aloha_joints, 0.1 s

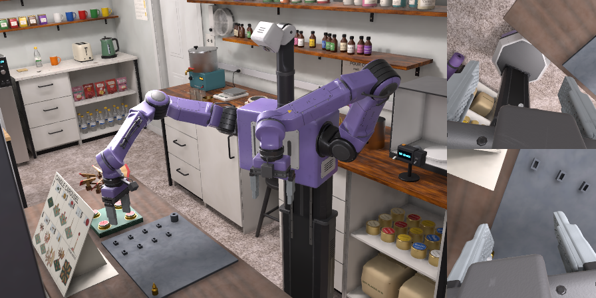R joints 121 46 44 80 -40 -87 120, 575 -348 202, -1 -1 -100, -95 -30 1, 72. L joints 166 28 29 114 -9 -84 77, 424 183 358, 0 0 -100, 25 -97 0, 94. Torso joints 833. Base. Camera 1396 832 987, -71 -60 -38, -62 78 -7
[2.890, 0.493, 0.510, 1.983, -0.165, -1.459, 1.340, 1.00, 2.106, 0.802, 0.764, 1.400, -0.690, -1.512, 2.087, 0.76, 0.833, 0.000, 0.000, 0.000]

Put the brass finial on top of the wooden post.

[2.890, 0.494, 0.510, 1.983, -0.164, -1.461, 1.340, 1.00, 2.011, 0.653, 0.824, 1.340, -0.683, -1.457, 2.019, 0.76, 0.832, 0.000, 0.000, 0.000]
